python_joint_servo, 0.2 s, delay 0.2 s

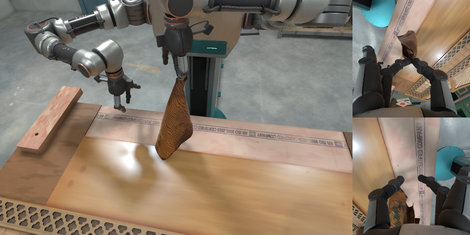R joints 86 57 -84 123 -91 93 68, 403 -240 829, 0 0 -100, -100 3 0, 30, tips 0 -25 145, 23 101 131, 0 22 146, -23 101 131. L joints 118 15 -91 85 -64 98 100, 462 4 1055, 0 0 -100, 88 47 0, 1, tips 0 11 144, 23 -84 143, 0 -7 146, -23 -77 145. Torso joints 540. Base. Camera 957 118 1456, -63 -17 -76, -20 98 -6
right.servo_j([1.494, 0.990, -1.463, 2.145, -1.581, 1.630, 1.188])
right.gripper.move(0.030)
right.move_thumb(0.000, -0.025, 0.145)
right.move_index(0.023, 0.101, 0.131)
right.move_middle(0.000, 0.022, 0.146)
right.move_ring(-0.023, 0.101, 0.131)
left.servo_j([2.059, 0.253, -1.593, 1.485, -1.111, 1.709, 1.744])
left.gripper.move(0.001)
left.move_thumb(0.000, 0.011, 0.144)
left.move_index(0.023, -0.084, 0.143)
left.move_middle(0.000, -0.007, 0.146)
left.move_ring(-0.023, -0.077, 0.145)
torso.move(0.540)
base.move(0.000, 0.000, 0.000)

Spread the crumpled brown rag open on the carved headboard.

right.move_thumb(0.000, -0.025, 0.144)
right.move_index(0.023, 0.103, 0.129)
right.move_middle(0.000, 0.023, 0.146)
right.move_ring(-0.023, 0.103, 0.129)
left.servo_j([1.974, 0.463, -1.632, 1.714, -1.201, 1.640, 1.739])
left.gripper.move(0.000)
left.move_thumb(0.000, -0.004, 0.137)
left.move_index(0.023, -0.089, 0.140)
left.move_middle(0.000, 0.015, 0.134)
left.move_ring(-0.023, -0.078, 0.145)
